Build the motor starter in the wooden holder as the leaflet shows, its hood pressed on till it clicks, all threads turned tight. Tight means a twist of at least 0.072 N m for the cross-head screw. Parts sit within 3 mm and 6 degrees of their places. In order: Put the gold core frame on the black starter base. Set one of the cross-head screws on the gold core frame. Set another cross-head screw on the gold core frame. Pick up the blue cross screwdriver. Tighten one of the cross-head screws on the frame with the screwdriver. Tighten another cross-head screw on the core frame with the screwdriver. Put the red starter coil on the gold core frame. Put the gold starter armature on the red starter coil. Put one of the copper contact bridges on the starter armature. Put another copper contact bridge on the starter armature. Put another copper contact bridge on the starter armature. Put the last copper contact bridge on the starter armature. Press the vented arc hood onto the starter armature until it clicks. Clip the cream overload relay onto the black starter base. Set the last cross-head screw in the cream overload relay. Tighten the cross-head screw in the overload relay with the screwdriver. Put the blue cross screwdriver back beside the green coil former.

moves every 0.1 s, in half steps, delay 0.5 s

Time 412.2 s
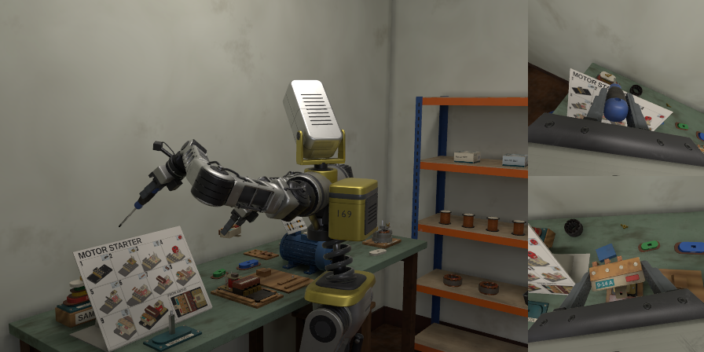C509 R472629748444576532549500587085e535596794 L409583673431562539549500587032e463562583

R498498498500498500500 L500498498 B498500493
B490500497
R500498498 B476500494
B460500490
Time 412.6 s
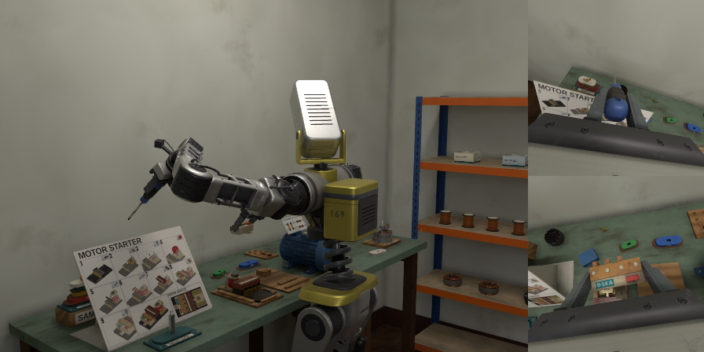C509 R479629757447576538559500581085e548596796 L409583689436562546559500581032e452562593

B449500486
B444501485
B446501485
B454501488
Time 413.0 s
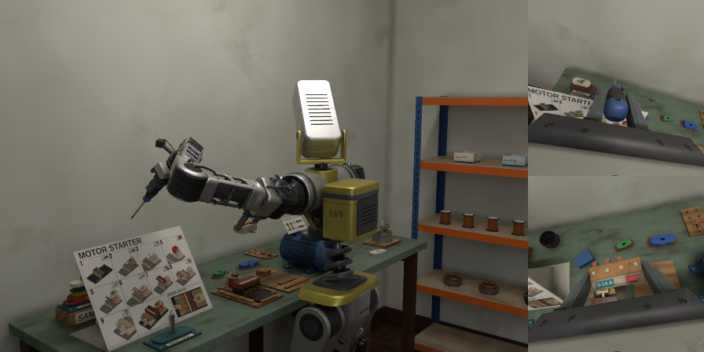C509 R482629756448577538559500581085e554596793 L411583690437562547560500580032e455562592

B467500491
B484500495
hold
hold
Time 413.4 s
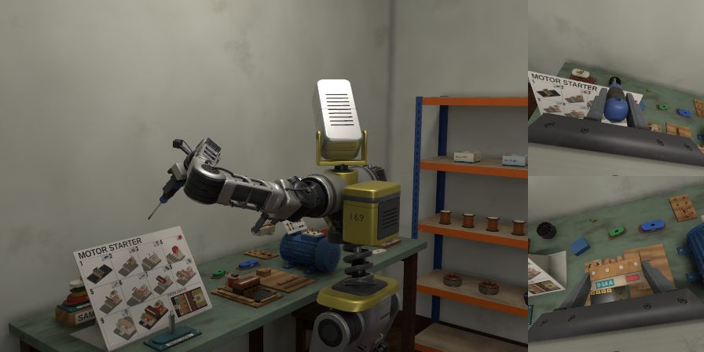C509 R503629745449576540562500578085e576596779 L430582682439561550563500578032e469562583

hold
hold
hold
hold
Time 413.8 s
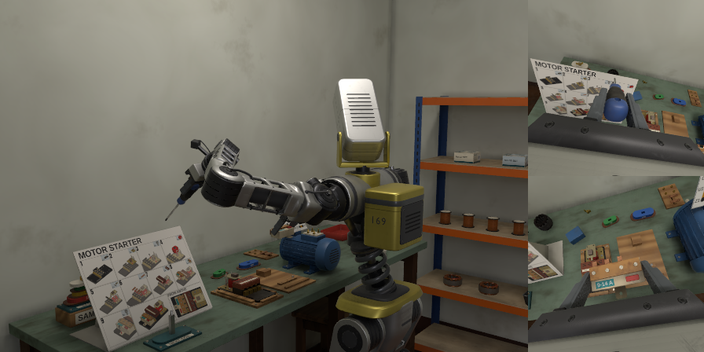C509 R514629739450576541564500577085e586596773 L440582678440561551565500576032e475562579

R483510487
R466522471
R455542460e440510473
R451558460e440506471
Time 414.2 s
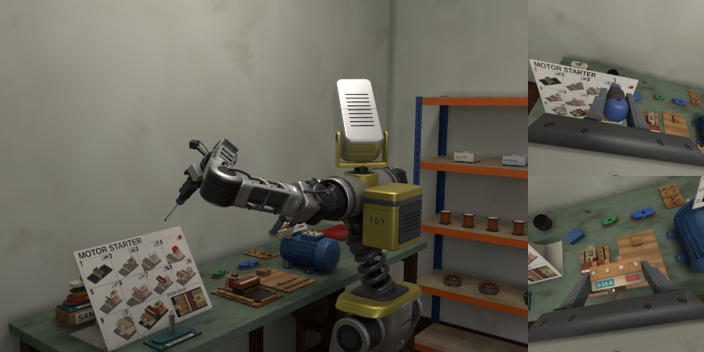C509 R514629740450576541564500577085e585596774 L439582678440561551565500576032e474562579

R455572464e450520468
R462580467500502500500e460536467
R468586471
R470588474
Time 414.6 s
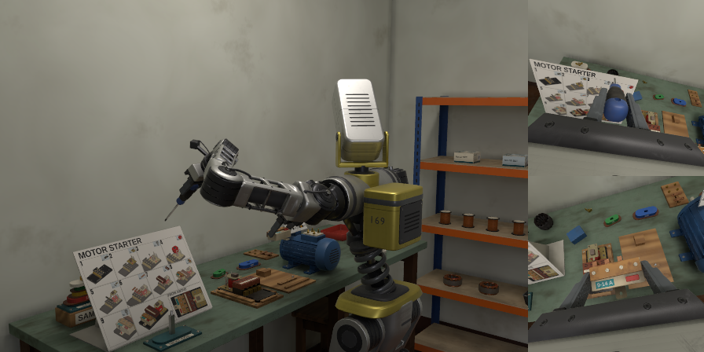C509 R508634734451576541564500577085e577598770 L439583678440561551565500576032e474562579

R474590476
R478588478e478532468
R481572482e476512474
R485552489e481506480
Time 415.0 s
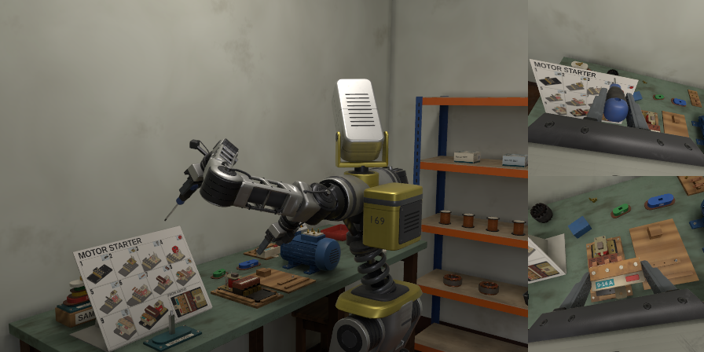C509 R500648728451576542565500576085e568604763 L439582678440561551565500576032e474562579

R492530493e489502489
R498516496e490496495
hold
hold
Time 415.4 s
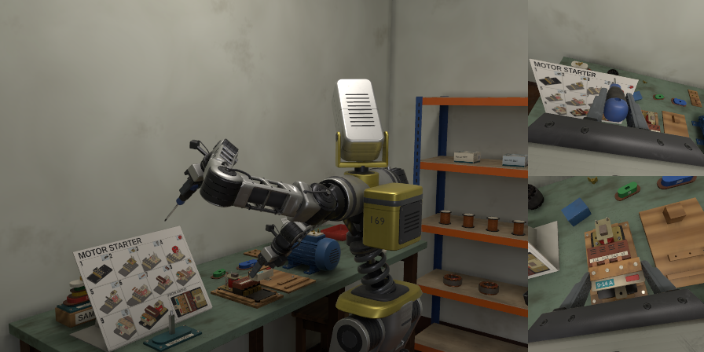C509 R493669723451576542565500576085e563611756 L439582678440561551565500576032e474562579

hold
hold
hold
hold
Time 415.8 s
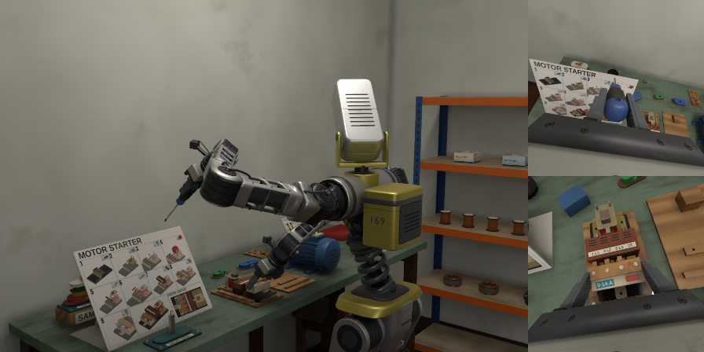C509 R492673722451576542565500576085e561611755 L439583678440561551565500576032e474562579

hold
hold
hold
R498500500
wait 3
R500500500
R500504502
R500508502
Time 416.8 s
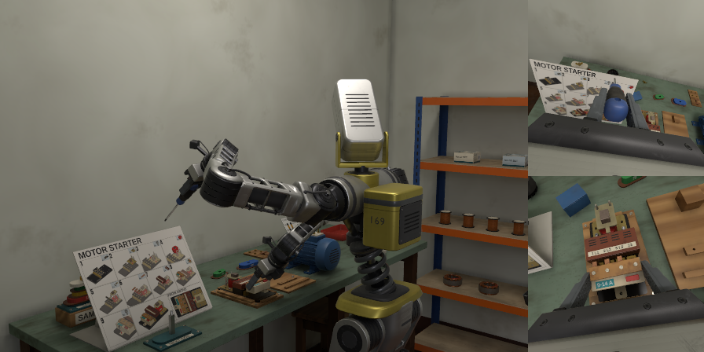C509 R492673722451576542565500576085e561611755 L439582678440561551565500576032e474562579

R500510500
R500512500e496500496
R500514500e492496495
Re494496496
R500508500
R500508500498500498500
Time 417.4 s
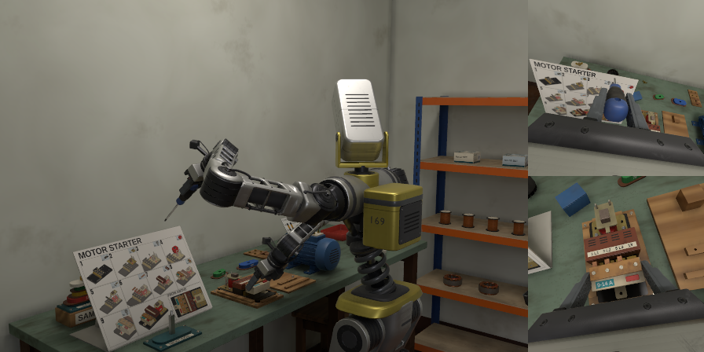C509 R492674722451576542565500576085e561612754 L439582678440561551565500576032e474562579

hold
hold
hold
R500506500
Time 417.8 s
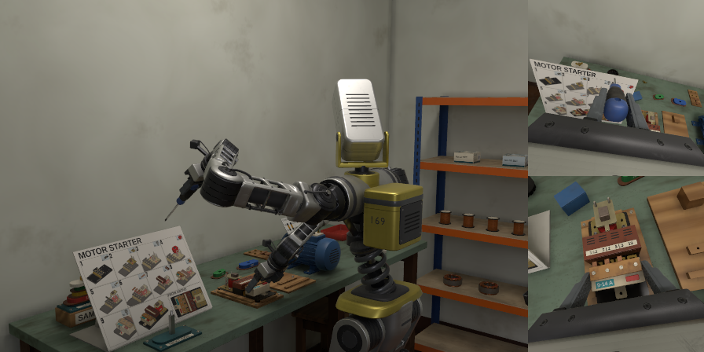C509 R492676722450576543565500576085e560611754 L439582678440561551565500576032e474562579

R500504502
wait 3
R500504500
hold
R502504498
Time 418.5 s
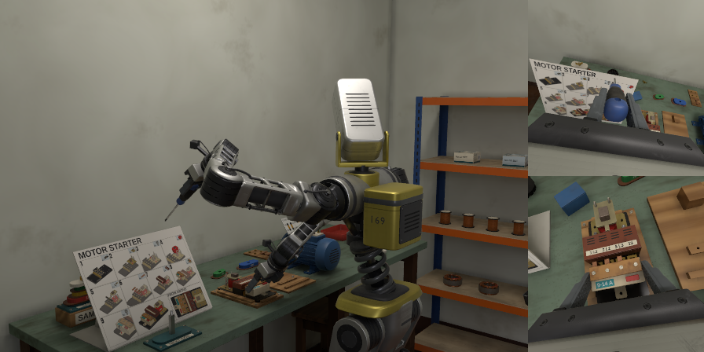C509 R492676722451576543565500576085e560611754 L439582678440561551565500576032e474562579

hold
hold
R504504498
hold
R504504500
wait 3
R502504502
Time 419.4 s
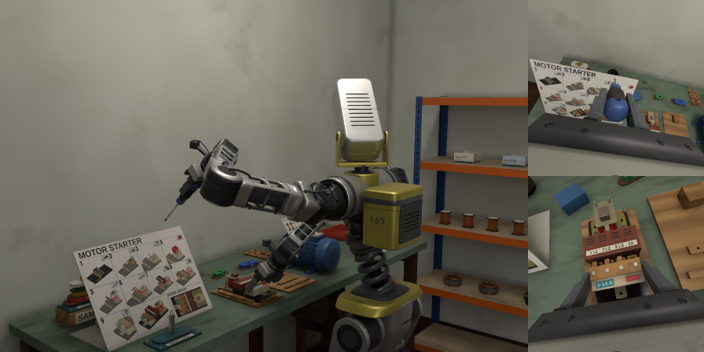C509 R492676722450576543565500576085e560611754 L439582678440561551565500576032e474562579

R500504504
hold
R498504506
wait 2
R498504504
R498504502
hold
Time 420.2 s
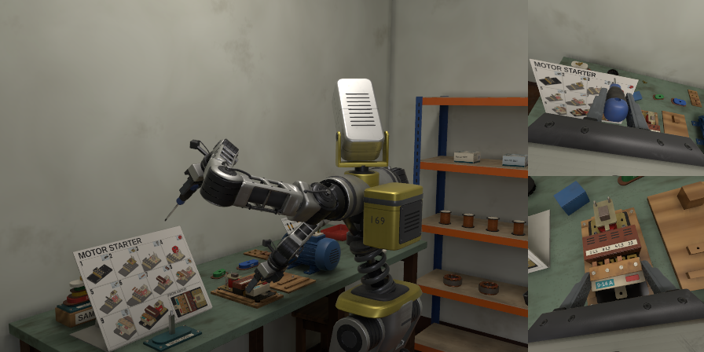C509 R492676722451576543565500576085e560611754 L439582678440561551565500576032e474562579

R496504502
hold
hold
R498504500
hold
R500504498
hold
R502504498
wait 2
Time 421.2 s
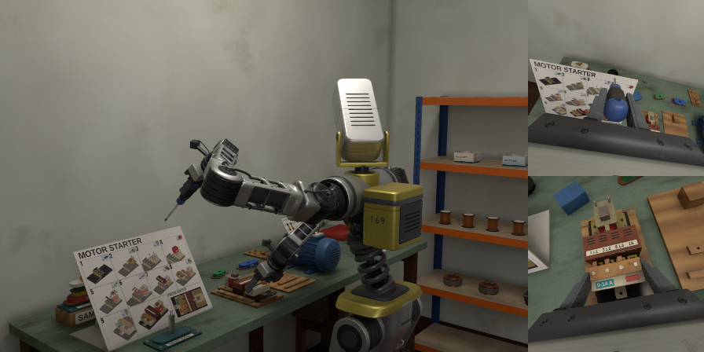C509 R492676722451576543565500576085e560611754 L439582678440561551565500576032e474562579

R502496498
R502490498
R500484502500500500500
R498486502502500502500
R498490502
R500494500
hold
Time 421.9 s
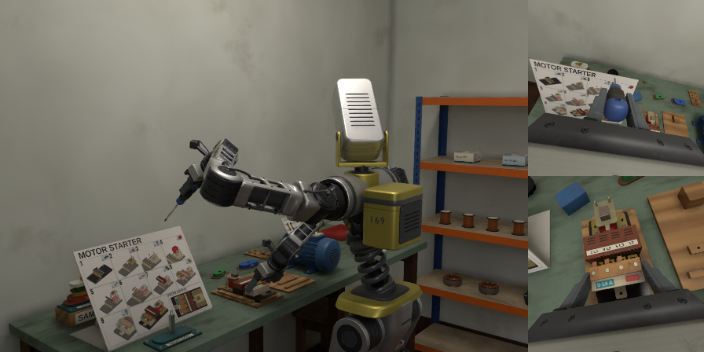C509 R492675722451576542565500576085e560611754 L439582678440561551565500576032e474562579

hold
hold
hold
hold
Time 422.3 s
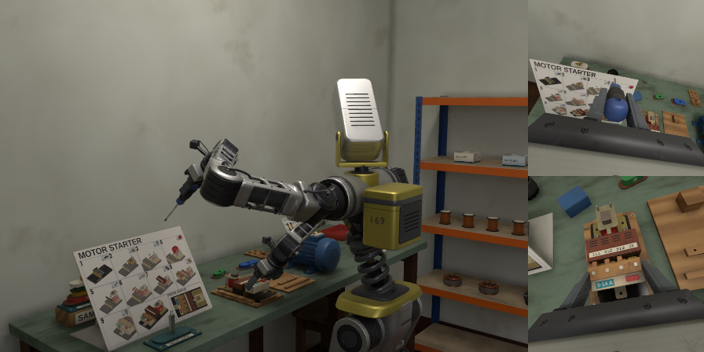C509 R492673722450576543565500576085e560610754 L439582678440561551565500576032e474562579

R500502500
R502506500498500498500
R502510500
R502512500
R500514500
R500514500
R500510500
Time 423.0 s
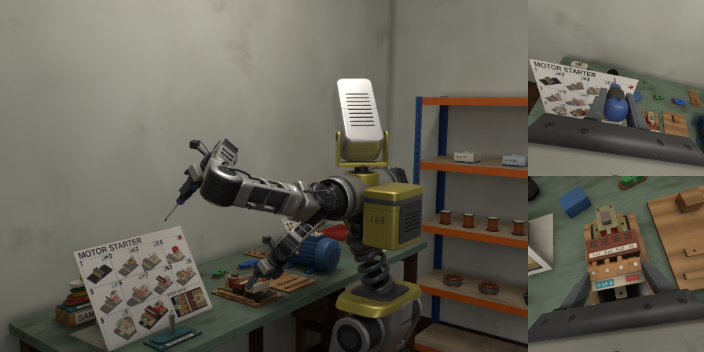C509 R492673722451576542565500576085e560610754 L439582678440561551565500576032e474562579

hold
hold
hold
R500506500
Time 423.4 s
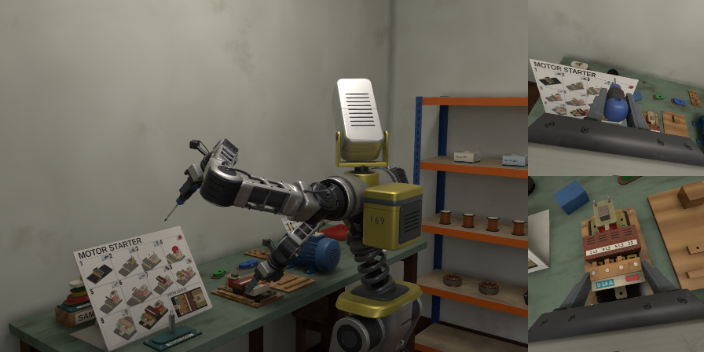C509 R492676722451576543565500576085e560611754 L439582678440561551565500576032e474562579

hold
R500504500
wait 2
R502504500498500498500
hold
R502504498
R504504498
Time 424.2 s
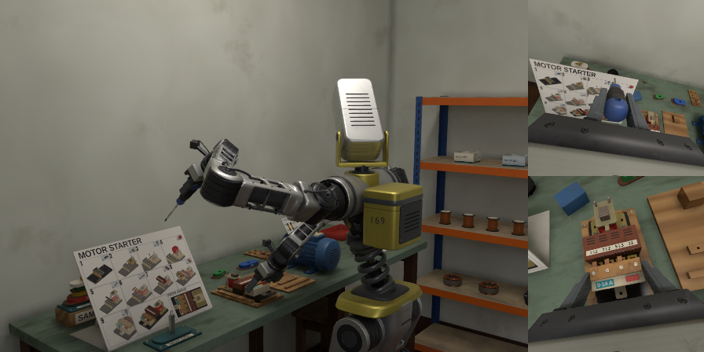C509 R492676722451576543565500576085e560611754 L439582678440561551565500576032e474562579

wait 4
R506504500
hold
hold
hold
R500504500
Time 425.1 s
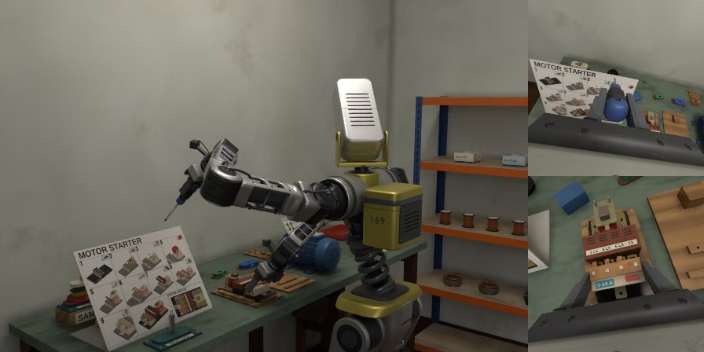C509 R492676722451576543565500576085e560611754 L439582678440561551565500576032e474562579

R500508500
R498508500
R498508500
hold
hold
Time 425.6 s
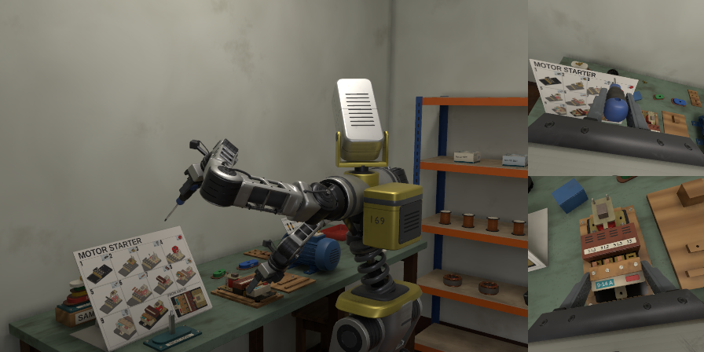C509 R493676722451577542565500576085e561612754 L439582678440561551565500576032e474562579

hold
R500506500500500500515
hold
hold
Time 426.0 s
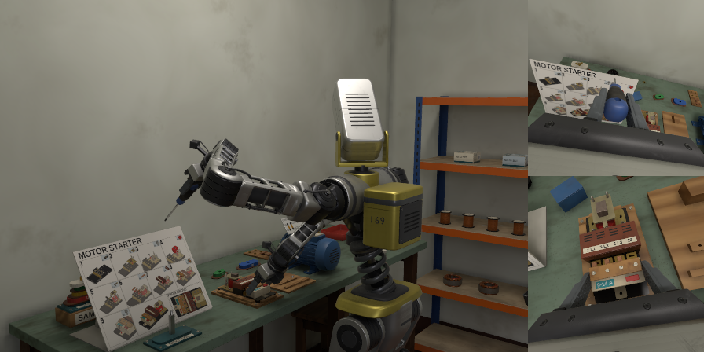C509 R492677722452577542565500576085e561612754 L439582678440561551565500576032e474562579

hold
R502490498
R504476496e496484506
R506458494e493476509
R511446491e495474512
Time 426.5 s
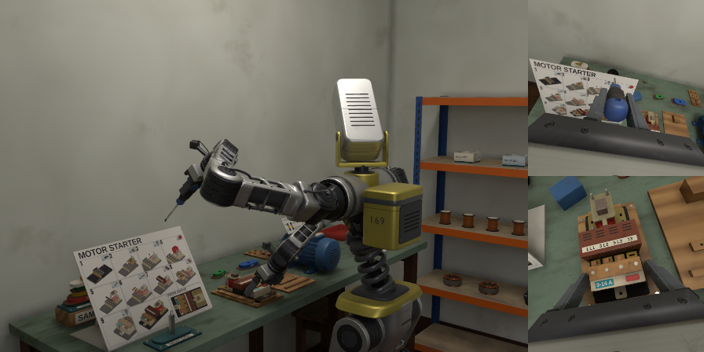C509 R492678722452577542565500576100e561613753 L439583678440561551565500576032e474562579

R511442491
R509450493
R506468494
R502484498
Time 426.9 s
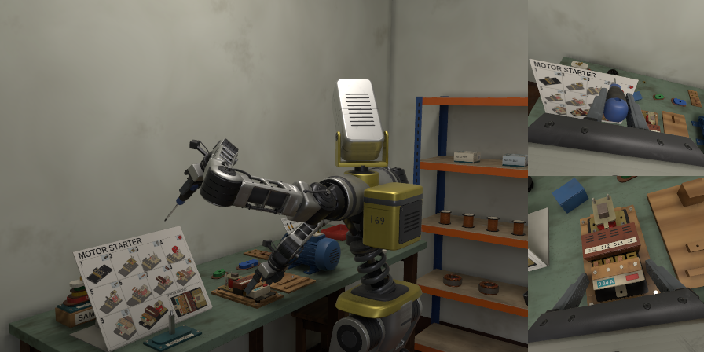C509 R493672721451577542565500576100e560610755 L439583678440561551565500576032e474562579

hold
hold
R500502500
hold
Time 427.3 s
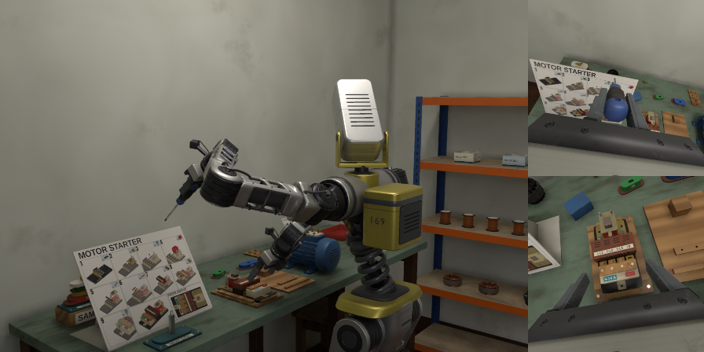C509 R495663720451577542565500576100e560605756 L439582678440561551565500576032e474562579

hold
R500502498
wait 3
R512494521502506502494
R529486544504514504479
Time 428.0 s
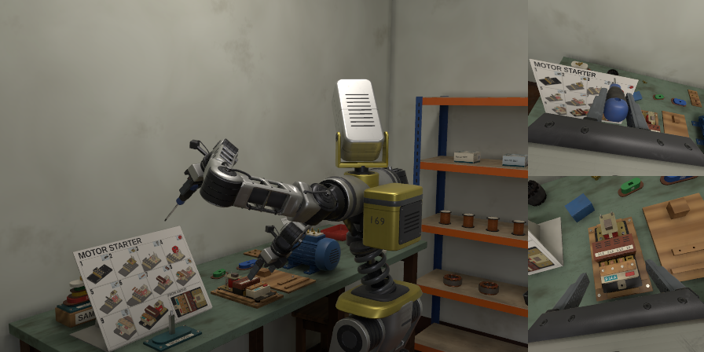C509 R495663720452577542565500576100e559605756 L439582678440561551565500576032e474562579

R545482568506522506500e531474535
R552482578508526507474e531458539
R556486585509528507500e529450536
R557494587509528507475e538466533
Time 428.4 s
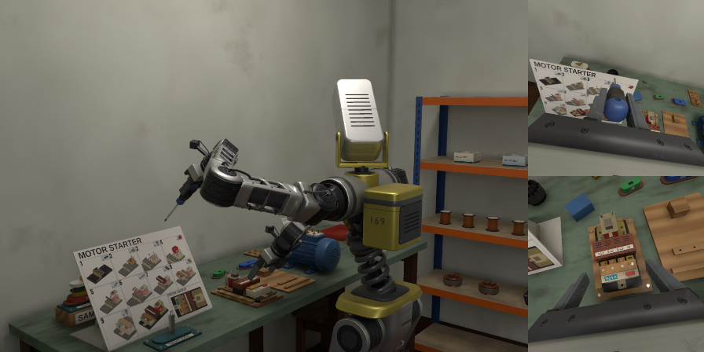C509 R497662722452576544568500574082e560605757 L439583678440561551565500576032e474562579

R559502587509528507500e546486530
R559512585510528505494
R558522583510528505500
R556526577510526505500
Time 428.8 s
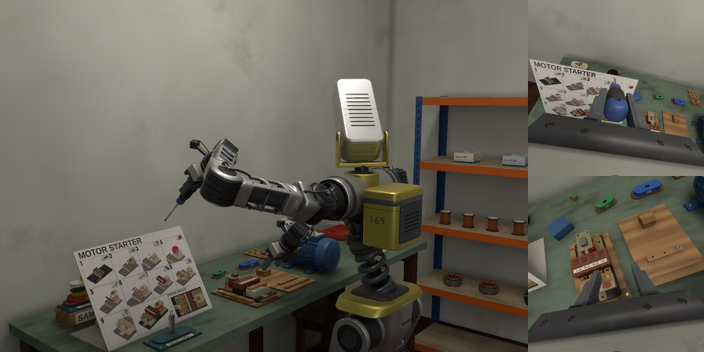C509 R507659736457572555578500562053e567598765 L439582678440561551565500576032e474562579

R547524564510520503500
R534520547506514502500
R518512527504510500500e512500505
R509506513e500498500
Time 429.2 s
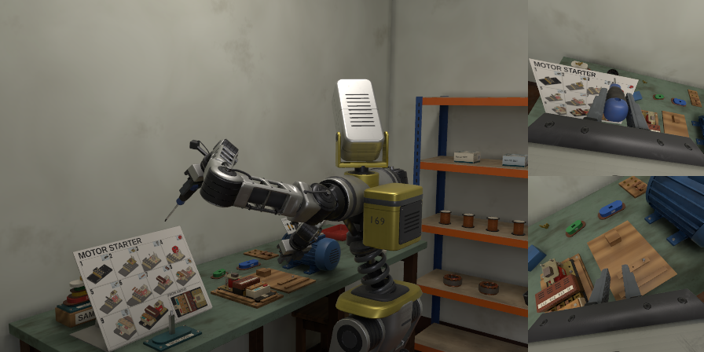C509 R519661755466566567589500545022e578597771 L439582678440561551565500576032e474562579

hold
hold
hold
R500500500
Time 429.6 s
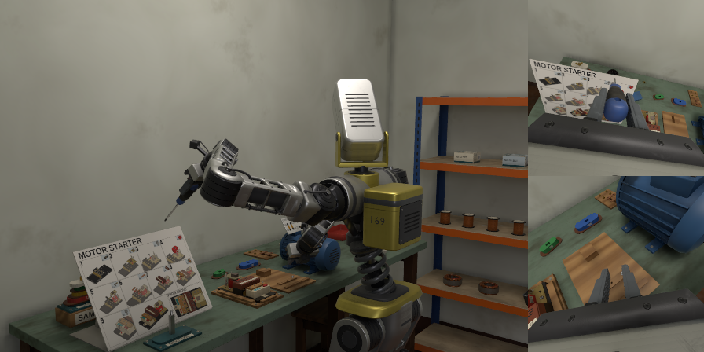C509 R527666765473562574594500534022e584599773 L439582678440561551565500576032e474562579

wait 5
R500498500
hold
hold
hold
R498516506
R497534512
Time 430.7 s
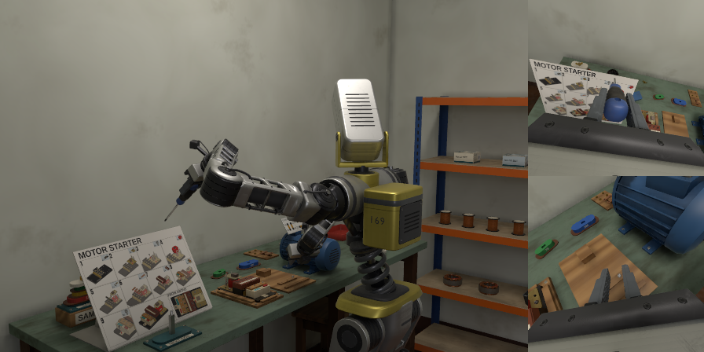C509 R527666766474562574594500533022e584599773 L439582678440561551565500576032e474562579

R495548514500500502500
R495550514e489518491
R495544514e485510491
R495532512e485504493
R497524508500500500500e488502495
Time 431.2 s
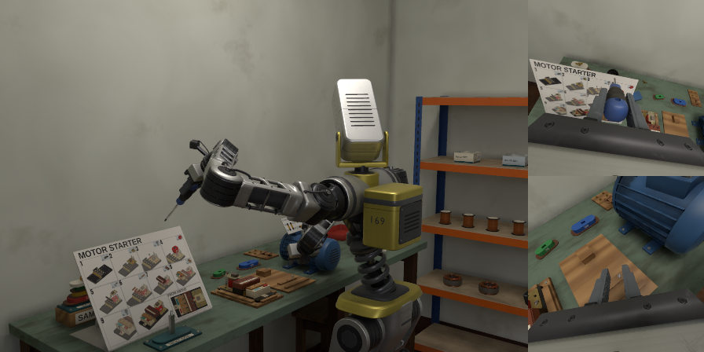C509 R527668767474562574594500533022e584600772 L439582678440561551565500576032e474562579

R500516506
hold
hold
hold
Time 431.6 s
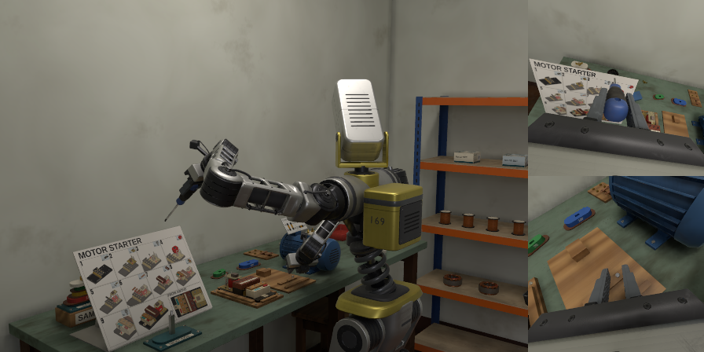C509 R525678770473561574594500533022e582603771 L439582678440561551565500576032e474562579

R500500498
R500500498500498500500
hold
hold
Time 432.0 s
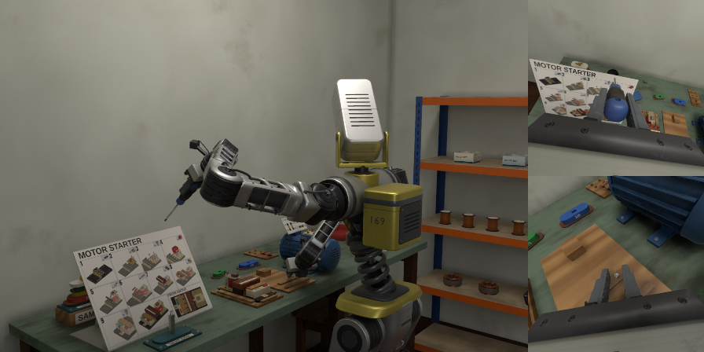C509 R525680770474561574594500533022e581603770 L439582678440561551565500576032e474562579

hold
R500498500500500498496
hold
R500500500500500500496
hold
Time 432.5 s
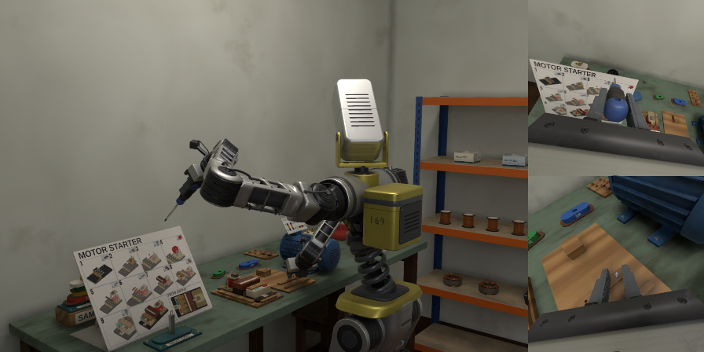C509 R525680770473561574594500534022e581603770 L439582678440561551565500576032e474562579

R502500500500500500496
R500500500
R500500500500500500497
hold
hold
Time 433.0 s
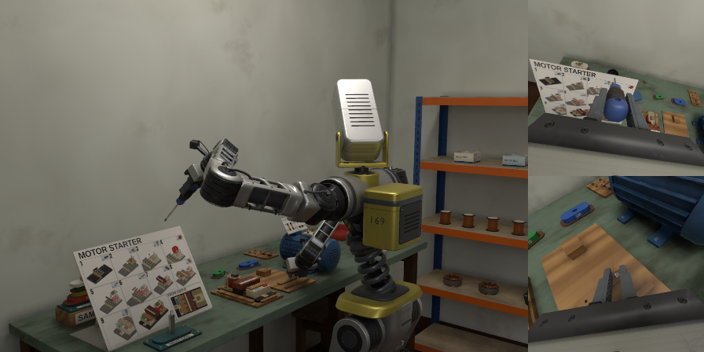C509 R525680770473561574594500534014e581603770 L439582678440561551565500576032e474562579

hold
R500500500500500500497
hold
hold
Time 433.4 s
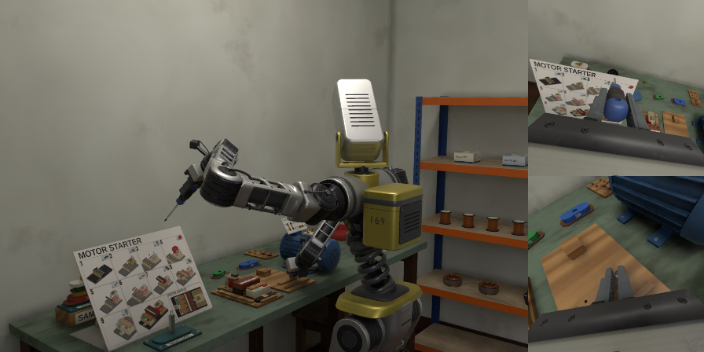C509 R525680770473561574594500534008e581603770 L439582678440561551565500576032e474562579

R500492500
R500480498
R496466496500498500500
R491456485500496500500e496474506
R475458456500488500500e476480496
R460466423500478500500e459492485
R451476404500472500500e448502476
R450482400500472500500e442504469
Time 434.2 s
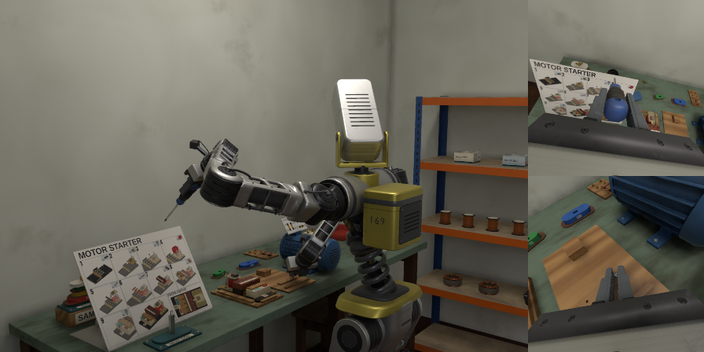C509 R525677770473562574594500534008e582601771 L439582678440561551565500576032e474562579

R450486400500472500500e441508463
R450490400500472500500e441508459
R450494400498472502500e443510455
R450496400498472502500e438498449
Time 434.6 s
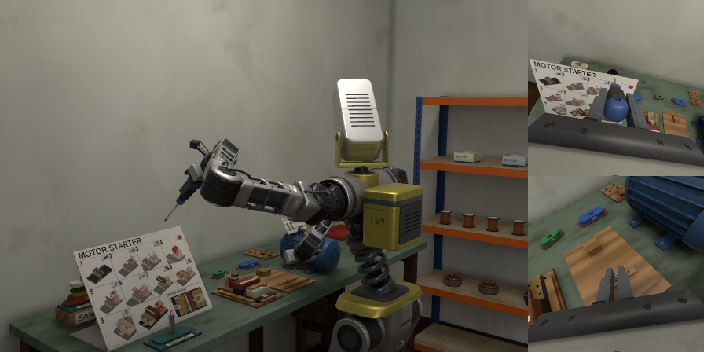C509 R518669756463562569588500547008e574599769 L439582678440561551565500576032e474562579

R451504406500474500500e434490443
R458512416500478500500e448498448
R474528448500486500500
R490536479
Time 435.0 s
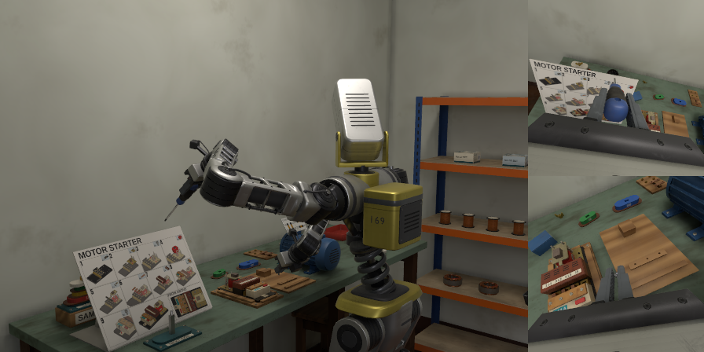C509 R507666734449562560577500564008e562600760 L439583678440561551565500576032e474562579

R498530496498498500500
R500514498498498500500
R500504500
hold
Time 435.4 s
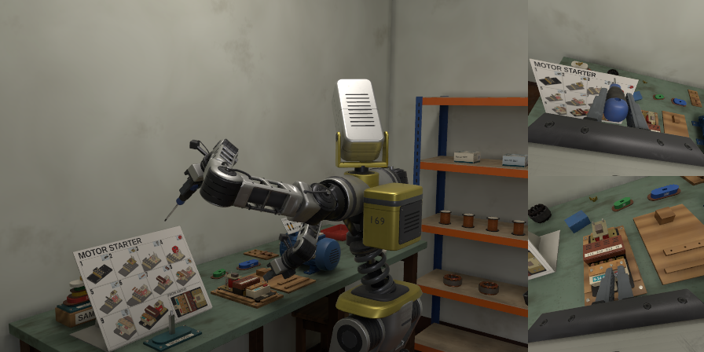C509 R499669717441561552566500575008e551601749 L439582678440561551565500576032e474562579

hold
hold
hold
R500502500
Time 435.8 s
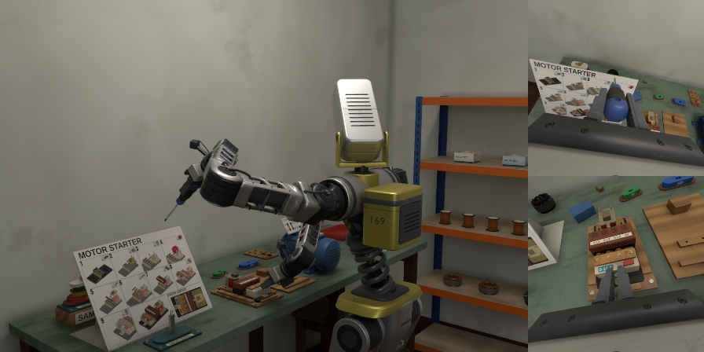C509 R498673717440562551565501576008e551603748 L439582678440561551565500576032e474562579

R502504500
R502510500
R500512500
R500514500
R500516500
R500516500e495504492
